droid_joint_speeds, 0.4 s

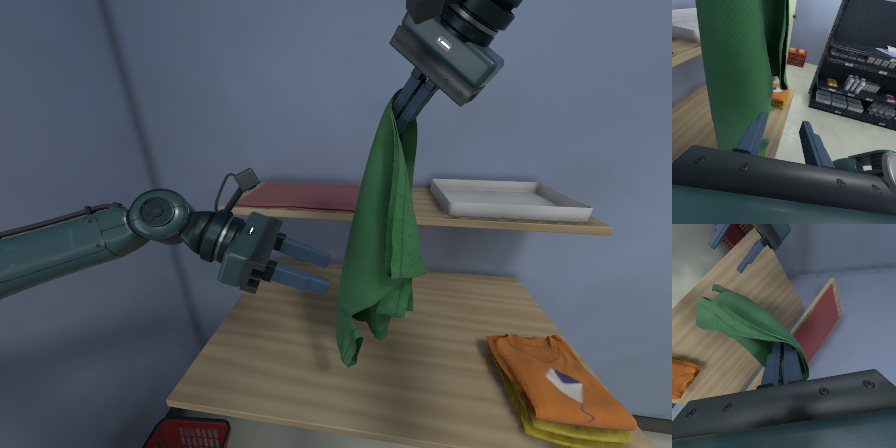R joints 149 18 -122 73 -33 63 72, 516 -16 1357, 42 46 -78, 32 73 60, 3. L joints 90 63 -79 118 130 -41 -42, 424 77 1167, 16 -90 -40, -99 -14 -7, 46. Torso joints 414. Base. Head 8 24. Camera 121 13 1377, 90 13 -41, 14 -99 0

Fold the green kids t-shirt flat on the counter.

[0.00, 0.00, 0.00, 0.00, 0.00, 0.00, 0.00, 0.98, 0.01, -0.06, 0.01, -0.02, -0.01, -0.01, 0.04, 0.58, 0.000, 0.000, 0.000, 0.000, 0.00, 0.00]
